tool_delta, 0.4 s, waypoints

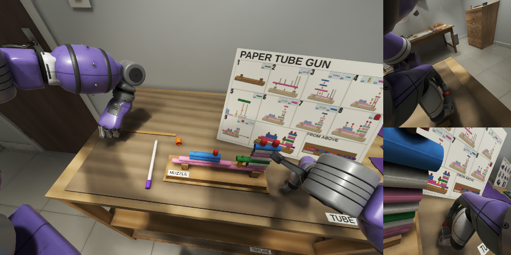R 278 413 187, -5 100 6, 76 0 65, 13, tips 17 27 107, 18 66 108, 6 44 74, -10 40 66. L -279 396 354, -28 96 7, 24 0 97, 2, tips 18 -34 106, 18 -57 108, 7 -44 67, -10 -41 60. Base. Head 28 46. Camera 434, 0 72 69, 100 0 0

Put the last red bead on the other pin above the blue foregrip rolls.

R499500511500500500501t500500500i500499500m500500500r500500500 L465495441501473496499t500498499i501504498m500500500r500500500 E499500
